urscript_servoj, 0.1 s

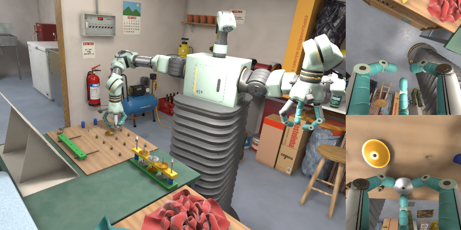R joints 97 92 -119 129 -130 87 -35, 278 -437 837, 0 0 -100, -65 -76 0, 39, tips 0 -27 133, 23 14 133, -24 14 133. L joints 149 78 -120 118 -121 140 -63, 324 420 1119, 0 1 -100, 64 -77 0, 31, tips 0 23 132, 20 -12 133, -20 -12 133. Torso joints 351. Base. Camera 1163 463 1410, -80 -49 -36, -54 84 8
servoj([1.6887, 1.6064, -2.0772, 2.2588, -2.2713, 1.5190, -0.6186]) # right
rq_move(185) # right
set_thumb([0.000, -0.027, 0.133]) # right
set_index([0.023, 0.014, 0.133]) # right
set_middle([-0.024, 0.014, 0.133]) # right
servoj([2.5936, 1.3556, -2.0962, 2.0567, -2.1084, 2.4432, -1.1076]) # left
rq_move(200) # left
set_thumb([0.000, 0.023, 0.132]) # left
set_index([0.020, -0.012, 0.133]) # left
set_middle([-0.020, -0.012, 0.133]) # left
set_torso([0.351])
set_base([0.000, 0.000, 0.0000])

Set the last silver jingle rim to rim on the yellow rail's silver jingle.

servoj([1.7589, 1.5966, -1.9582, 2.3170, -2.2354, 1.7174, -0.6611]) # right
rq_move(212) # right
set_thumb([0.000, -0.021, 0.131]) # right
set_index([0.018, 0.010, 0.130]) # right
set_middle([-0.019, 0.011, 0.130]) # right
servoj([2.5943, 1.3565, -2.0965, 2.0570, -2.1091, 2.4437, -1.1084]) # left
set_base([0.000, 0.000, 0.0001])
